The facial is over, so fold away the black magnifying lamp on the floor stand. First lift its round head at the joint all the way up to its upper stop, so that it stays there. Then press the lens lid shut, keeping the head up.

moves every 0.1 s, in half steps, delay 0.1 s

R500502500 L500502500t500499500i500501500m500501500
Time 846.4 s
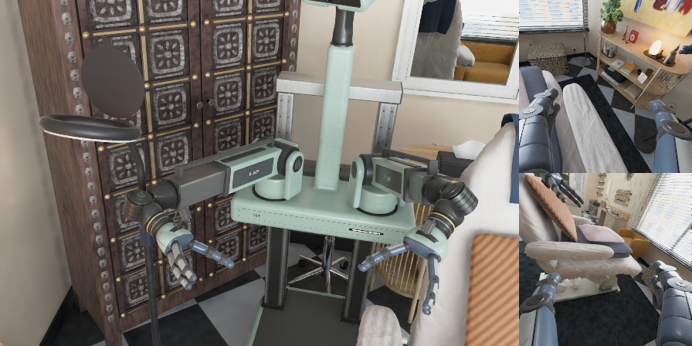C528 R478669457575529440449468420126t500425646i512574647m488574647e447657513 L574660439436550441429492570126t500575645i512426647m488426647e611640498

L487494507502500502500t500496501i500503501m500503501
L467482515505502506500t500486504i500511503m500511503
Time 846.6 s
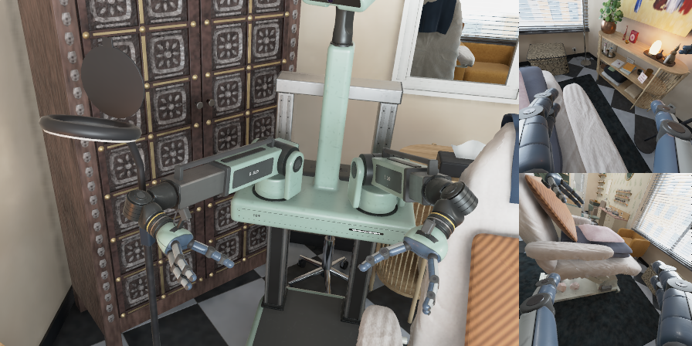C528 R478669457575529440449468420126t500425646i512574647m488574647e447657513 L574660439436550441429492570126t500574646i512427647m488427647e611640498

L441466528507502511500t500496500i500505500m500505500
L418454539510504515500t500497499i500504499m500504499
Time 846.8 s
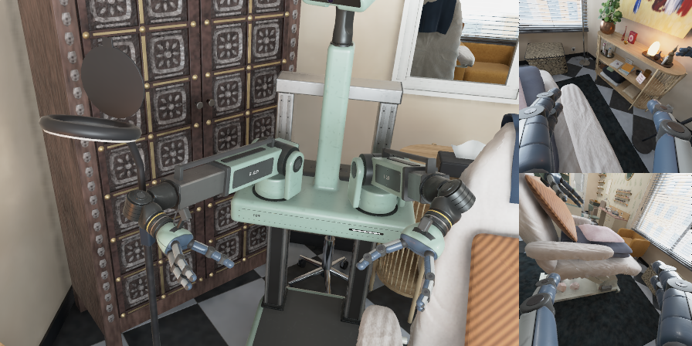C528 R478669457575529440449468420126t500425646i512574647m488574647e447657513 L571658440435550442429490570118t500567648i512432648m488432648e610639499

L400444546512504519500t500497499i500499499m500499499
L392440549514504521500t500493501i500505501m500505501
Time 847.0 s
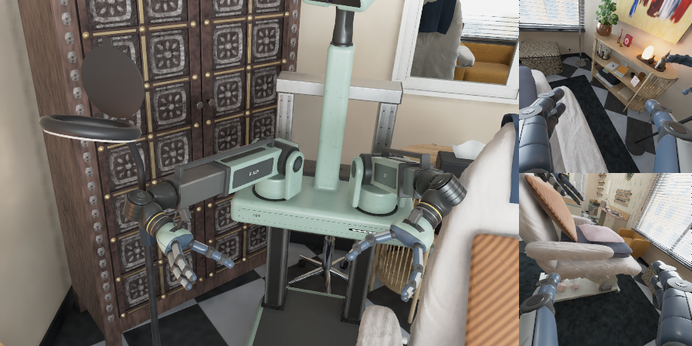C528 R478669457575529440449468420126t500425646i512574647m488574647e447657513 L564654443433548444430485570116t500567646i512434647m488434647e606637500

L389438552514504523500t500498499i500504499m500504499
L386438550514504523500t500492498i500510499m500510499
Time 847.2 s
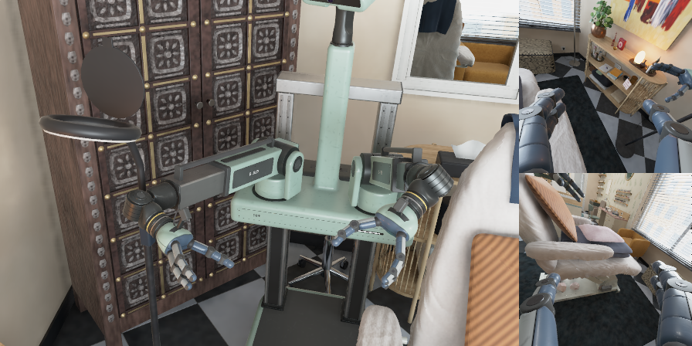C528 R478669457575529440449468420126t500425646i512574647m488574647e447657513 L555649447429546446432478570110t500563647i512435648m488435648e600634502

L385438550517506524500i500509499m500509499
L384438548517506524500t500492499i500511499m500511499
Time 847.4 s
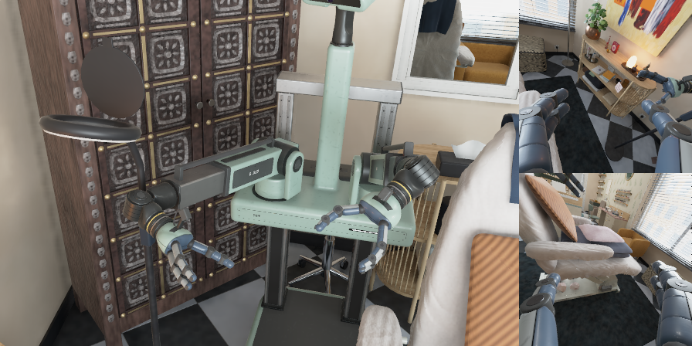C528 R478669457575529440449468420126t500425646i512574647m488574647e447657513 L545643452426544449435470570101t500559646i512441647m488441647e594631504

L384438548517506524500t500494500i500511500m500511500
L384438546517506526500t500494500i500506500m500506500
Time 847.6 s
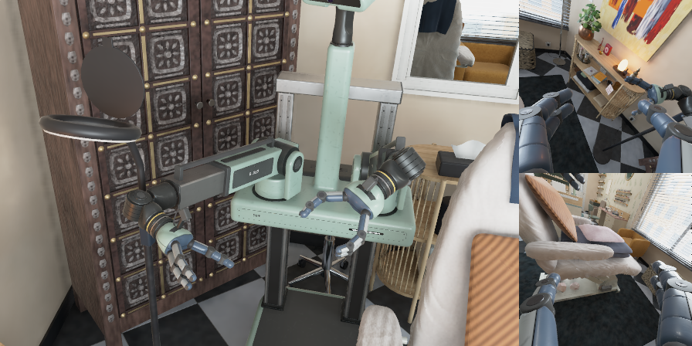C528 R478669457575529440449468420126t500425646i512574647m488574647e447657513 L535638455422541452438462569090t500555645i512448646m488448646e588628506

L384438546517506526500t500494500i500506500m500506500
L384440544519506528500t500493500i500506500m500506500
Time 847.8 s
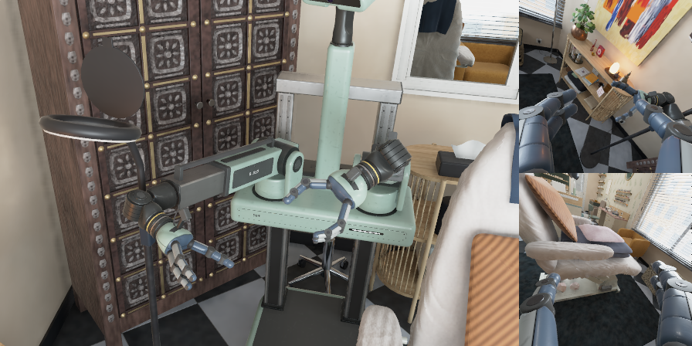C528 R478669457575529440449468420126t500425646i512574647m488574647e447657513 L525632459419537455442455568082t500551645i512452647m488452647e582625507

L382440542519506528500t500492500i500511500m500511500
L381442540519506530500t500492500i500506500m500506500
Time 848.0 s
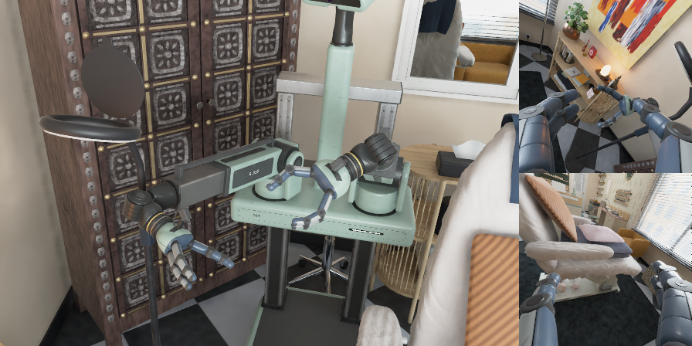C528 R478669457575529440449468420126t500425646i512574647m488574647e447657513 L515627463415533459447447566075t500547645i512456646m488456646e576622508

L379442539521506532500t500492500i500510500m500510500
L379444537521506532500t500491500i500505500m500505500
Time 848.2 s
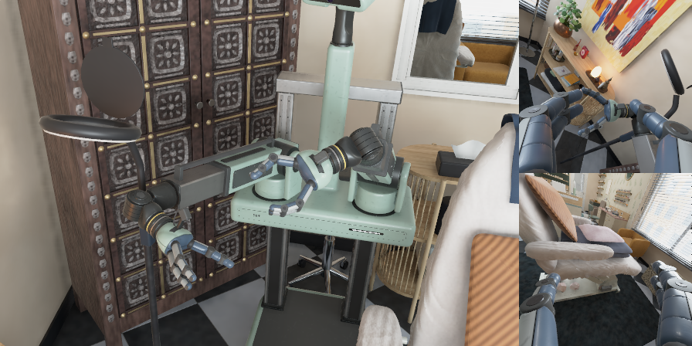C528 R478669457575529440449468420126t500425646i512574647m488574647e447657513 L505622466412528462453439564065t500542645i512460647m488460647e569620509

L377444535524506534500t500494500i500505500m500505500
L376446531524508536500t500495500i500505500m500505500
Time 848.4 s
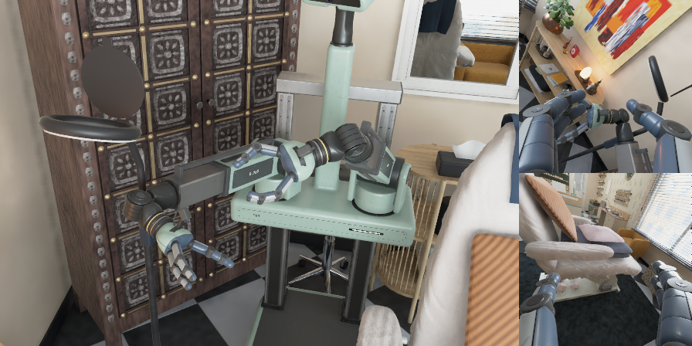C528 R478669457575529440449468420126t500425646i512574647m488574647e447657513 L495617469409522465460431560055t500537645i512465647m488465647e562619509

L376448527524508538500t500499500i500501500m500501500
L375452521526508540500t500490499i500507499m500507499
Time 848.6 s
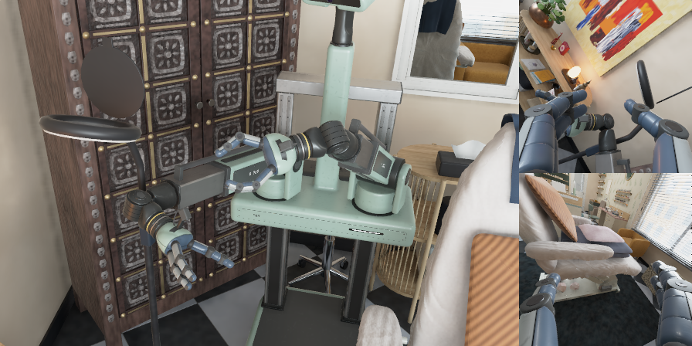C528 R478669457575529440449468420126t500425646i512574647m488574647e447657513 L484612472406515468469423556051t500535645i512467647m488467647e554618510

L379458516526508540500t500499500i500501500m500501500
L384462510528508541500t500491498i500508499m500508499
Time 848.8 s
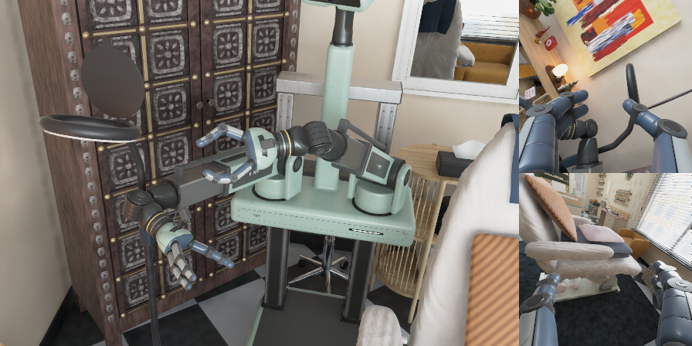C528 R478669457575529440449468420126t500425646i512574647m488574647e447657513 L473607473405507471479416550045t500531645i512469646m488469646e547618509

L396468503526506540500t500502500i500499500m500499500
L407474497526506538500
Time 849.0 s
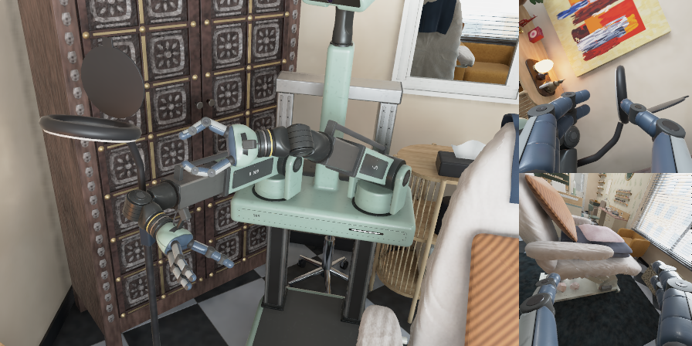C528 R478669457575529440449468420126t500425646i512574647m488574647e447657513 L463604474404498473490411544040t500529644i512472646m488472646e538619508

L425482494521506532500t500504501
L443490494517504526500
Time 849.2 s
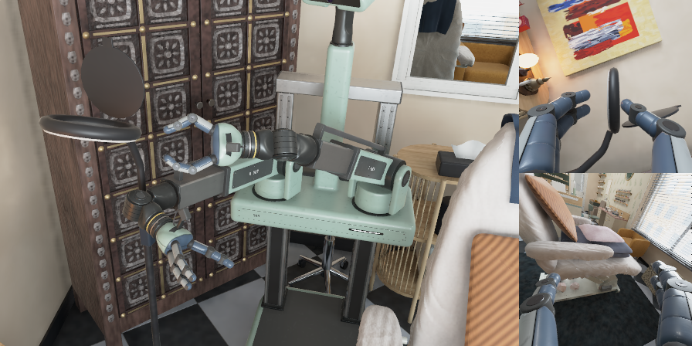C528 R478669457575529440449468420126t500425646i512574647m488574647e447657513 L456601474404489474500407537044t500531645i512470646m488470646e531620506

L465496494510502517500
L484498498505502510500
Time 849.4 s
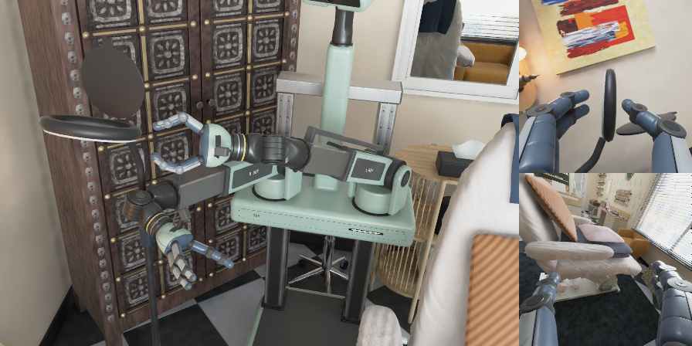C528 R477669457575529440449468420126t500425646i512574647m488574647e447657513 L451600473405484475508406533046t500532645i512469646m488469646e526622505

hold
hold
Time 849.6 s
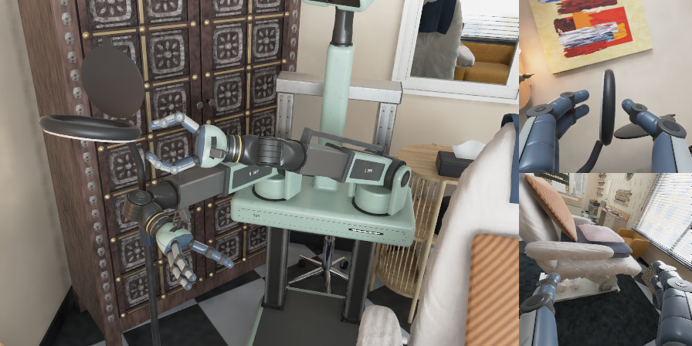C528 R477669457575529440449468420126t500425646i512574647m488574647e447657513 L449600473405482475510406532046t500532645i512469646m488469646e524623505

hold
hold
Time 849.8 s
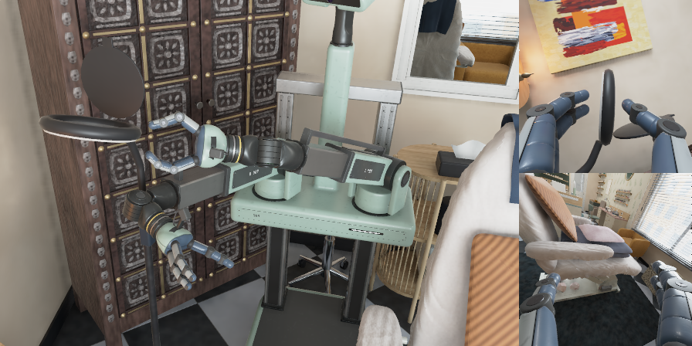C528 R477669457575529440449468420126t500425646i512574647m488574647e447657513 L449600473405481475510406532046t500532645i512469646m488469646e523623504

hold
L502504500
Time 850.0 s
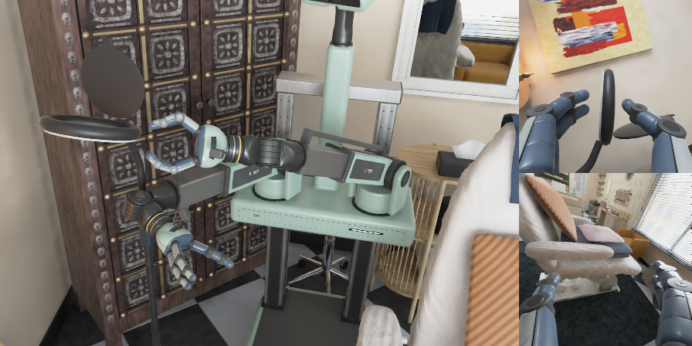C528 R477669457575529440449468420126t500425646i512574647m488574647e447657513 L449600473405481475510406532046t500532645i512469646m488469646e523623504

L504504500
hold
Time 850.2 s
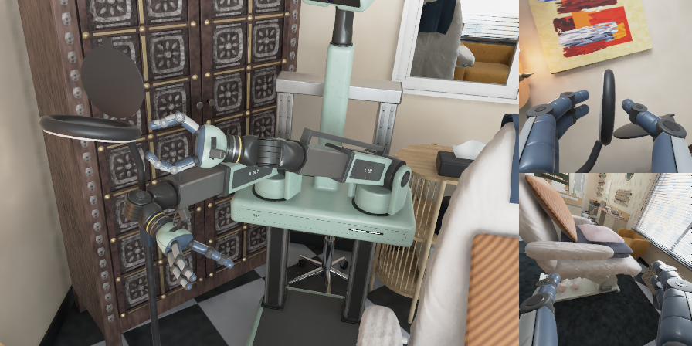C528 R477669457575529440449468420126t500425646i512574647m488574647e447657513 L450600473405481475510406532046t500532645i512469646m488469646e523623504

hold
hold
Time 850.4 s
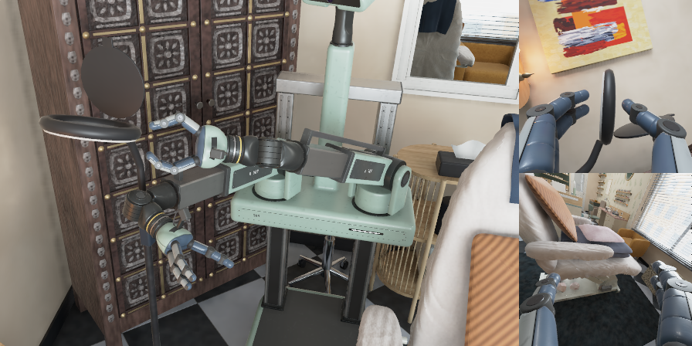C528 R478669457575529440449468420126t500425646i512574647m488574647e447657513 L450600473405481475510406532046t500532645i512469646m488469646e524624504

L498502498
L480498498
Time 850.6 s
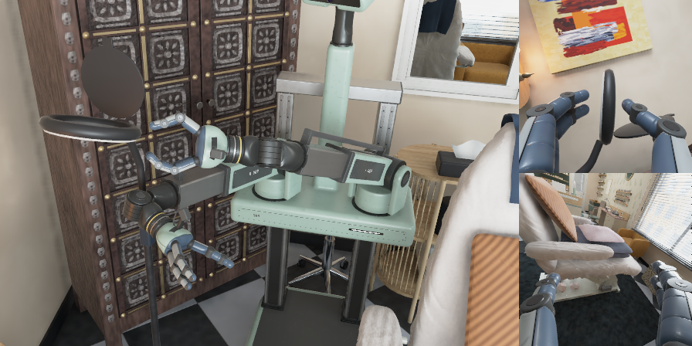C528 R478669457575529440449468420126t500425646i512574647m488574647e447657513 L450600473405481475510406532046t500532645i512469646m488469646e524624504

L460492498
L439488496
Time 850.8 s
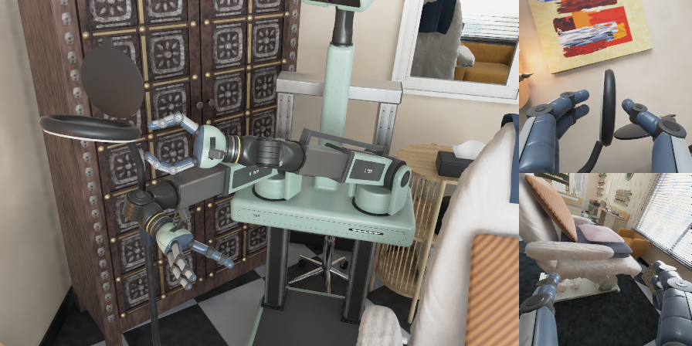C528 R478669457575529440449468420126t500425646i512574647m488574647e447657513 L448600472405481475510406532046t500532645i512469646m488469646e523623504

L427486495502502500500
L423484492
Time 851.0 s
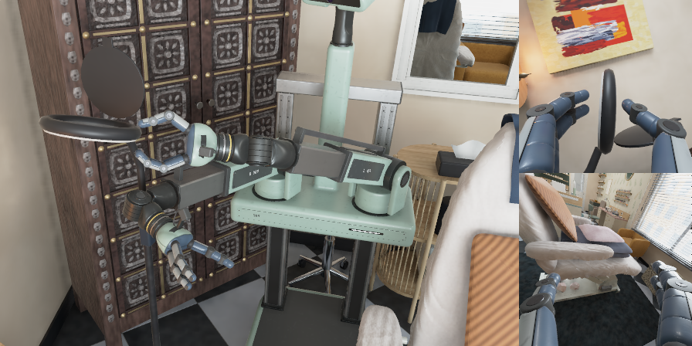C528 R478669457575529440449468420126t500425646i512574647m488574647e447657513 L443598472405481476510406532046t500532645i512469646m488469646e519622504

L425484490t500496500i500504500m500504500
L437488490t500493499
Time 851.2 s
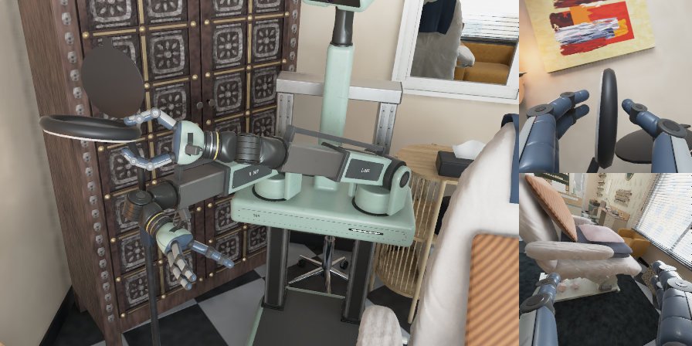C528 R477669457575529440449468420126t500425646i512574647m488574647e447657513 L436597471405482476510405531046t500532645i512469646m488469646e513621502

L451492491t500497500
L471496495t500491498i500507499m500507499
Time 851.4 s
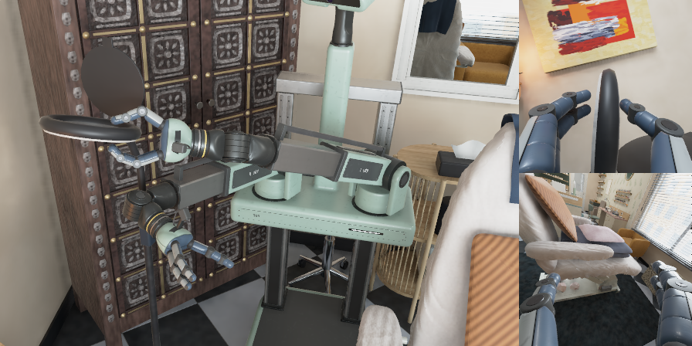C528 R477669457575529440449468420126t500425646i512574647m488574647e447657513 L431596470405482476510405531038t500528645i512472646m488472646e507619501

Lt500501500i500500501m500500501
Lt500502501
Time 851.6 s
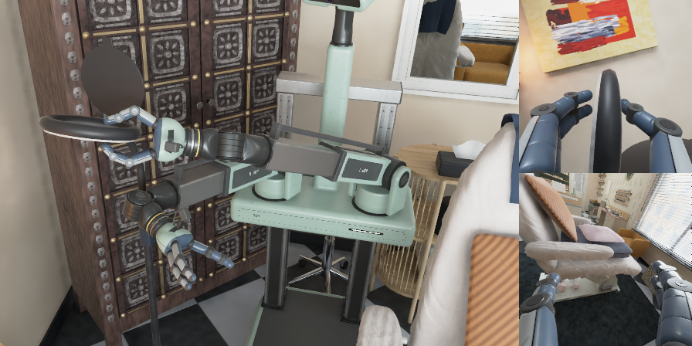C528 R477669457575529440449468420126t500425646i512574647m488574647e447657513 L428595470405482476510405531032t500525644i512475646m488475646e504618500

Lt500498502i500503501m500503501
Lt500497501i500505500m500505500
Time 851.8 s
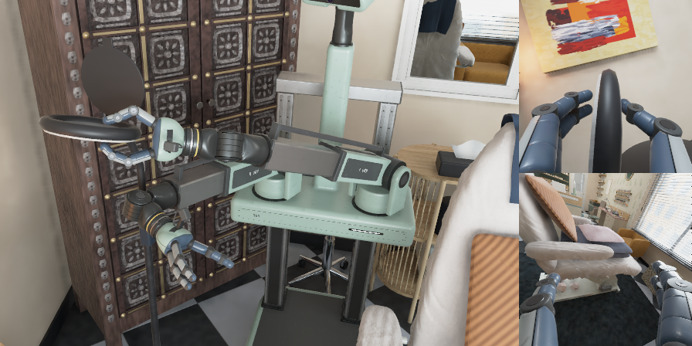C528 R477669457575529440449468420126t500425646i512574647m488574647e447657513 L428595470405482476510405531036t500527645i512474647m488474647e503618500

Lt500495500i500506500m500506500
Lt500494500i500506500m500506500
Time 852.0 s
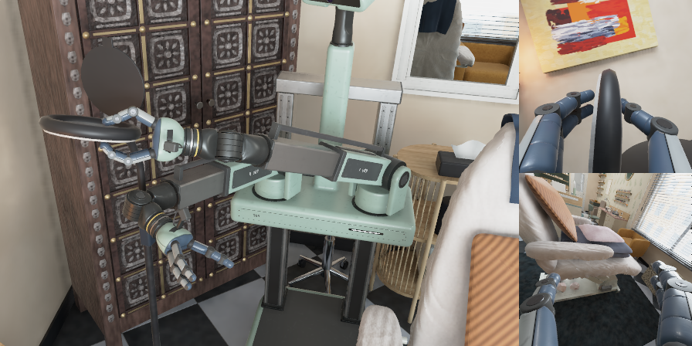C528 R477669457575529440449468420126t500425646i512574647m488574647e447657513 L428595470405482476510405531029t500524646i512477647m488477647e503618500

Lt500494500i500505500m500505500
Lt500494500i500506500m500506500
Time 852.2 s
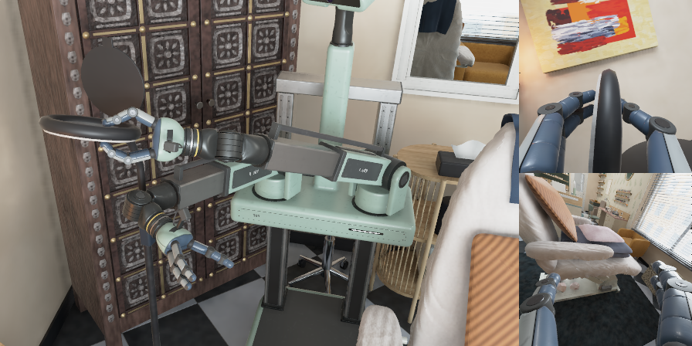C528 R477669457575529440449468420126t500425646i512574647m488574647e447657513 L428595470405482476510405531023t500521646i512481647m488481647e503618500

Lt500494500i500506500m500506500
Lt500494500i500506500m500506500
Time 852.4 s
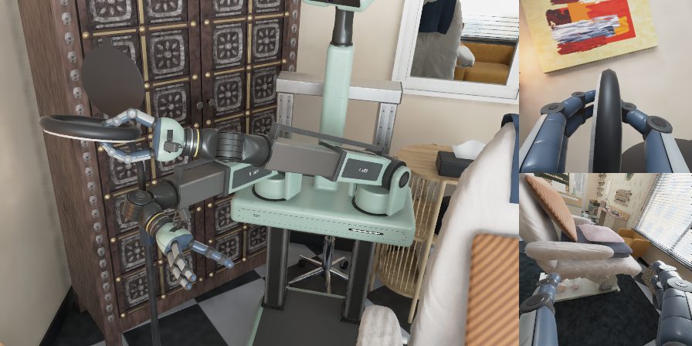C528 R477669457575529440449468420126t500425646i512574647m488574647e447657513 L428595470405482476510405531016t500517646i512484647m488484647e503618500

Lt500494500i500506500m500506500
Lt500494500i500506500m500506500
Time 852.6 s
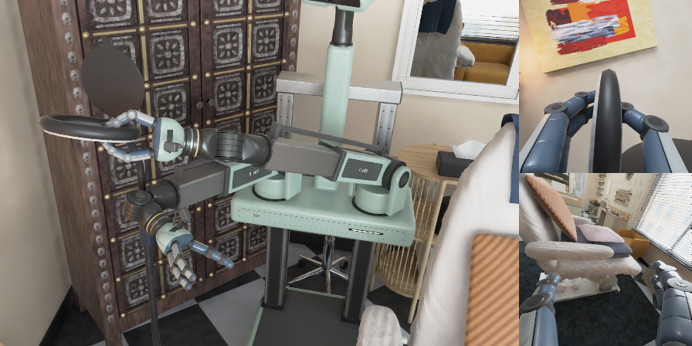C528 R477669457575529440449468420126t500425646i512574647m488574647e447657513 L428595470405482476510405531009t500513646i512487647m488487647e503618500

Lt500499500i500506500m500506500
Lt500500499i500501499m500506499
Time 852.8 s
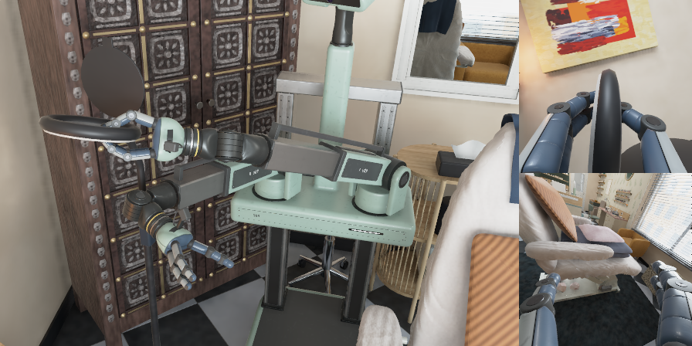C528 R477669457575529440449468420126t500425646i512574647m488574647e447657513 L428595470405482476511405531005t500512646i512489648m488491647e503618500

Lt500492497i500506497m500504498
Lt500481491i500514493m500510494
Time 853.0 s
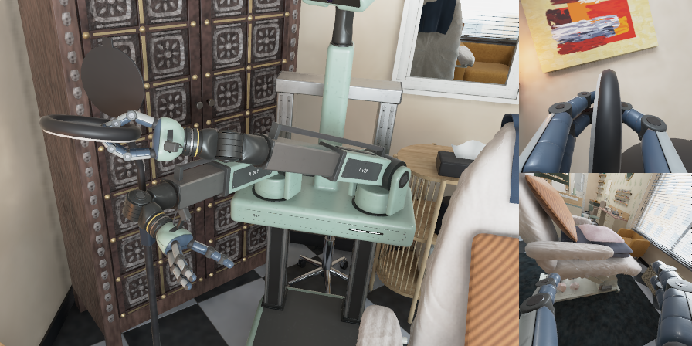C528 R477669457575529440449468420126t500425646i512574647m488574647e447657513 L428595470405482476510405531004t500513646i512489648m488494647e503618500

Lt500472485i500521490m500517491
Lt500472483i500523489m500518490
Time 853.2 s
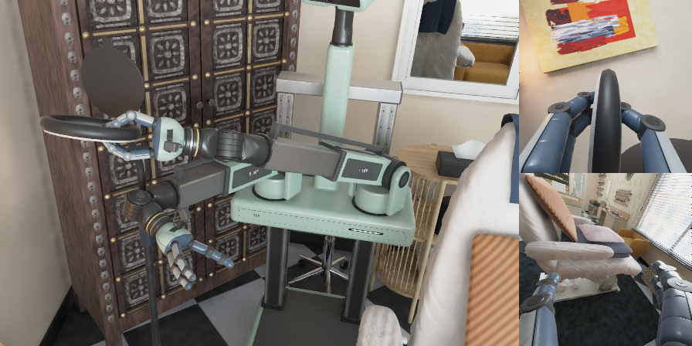C528 R477669457575529440449468420126t500425646i512574647m488574647e447657513 L428595470405482476511405531001t500510646i512490647m488494646e503618500

L502502498498500502500i500522489
L504494502488500505500i500521489m500519490
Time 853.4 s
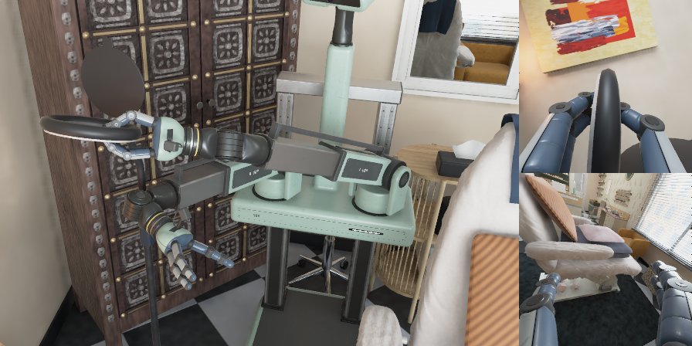C528 R477669457575529440449468420126t500425646i512574647m488574647e447657513 L428595470405482476511405531000t500509645i512491646m488494646e503618500

L505484506477500508500t500474484
L509472513467500511500
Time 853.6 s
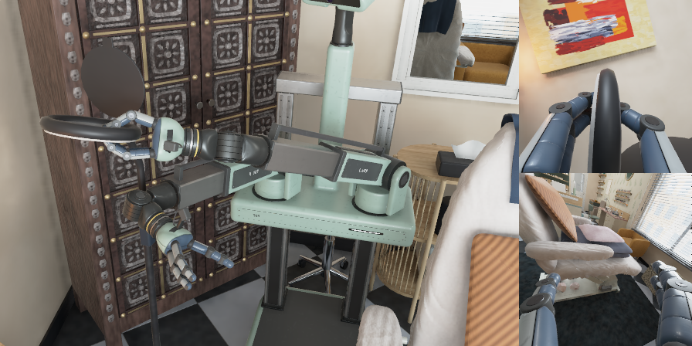C528 R477669457575529440449468420126t500425646i512574647m488574647e447657513 L428595470405480477512406533000t500509645i512491646m488494646e503619500

L510460519459498514500
L513458525455498517500
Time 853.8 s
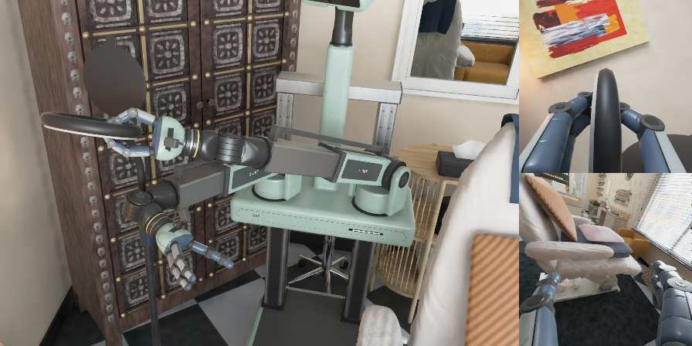C528 R477669456575529440449468420126t500425646i512574647m488574647e447657513 L428592471405475479515411542000t500508644i512491647m488494646e503619499

L513460527456500519500
L513460529456500519500
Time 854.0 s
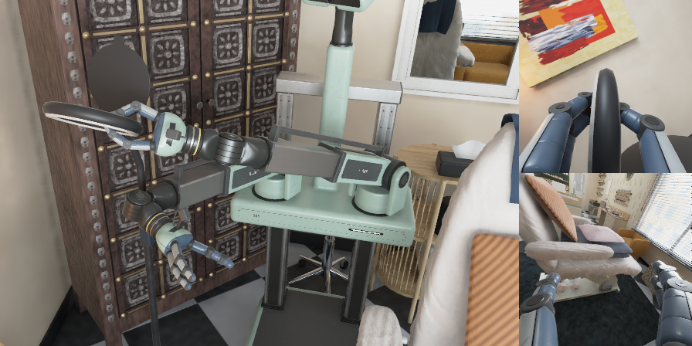C528 R477669457575529440449468420126t500425646i512574647m488574647e447657513 L429589473407468482518417553000t500508644i512491647m488494646e503620500

L513462531454500519500
L513466531455500517500
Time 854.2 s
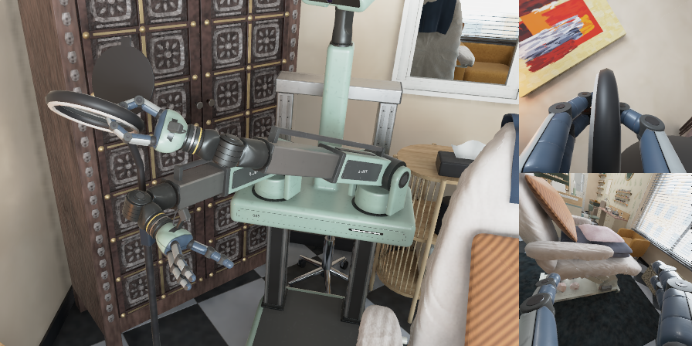C528 R477669456575529440449468420126t500425646i512574647m488574647e447657513 L430586476408462487522426563000t500508644i512491646m488494646e503620499

L513470531459500516500
L511476527465500514500
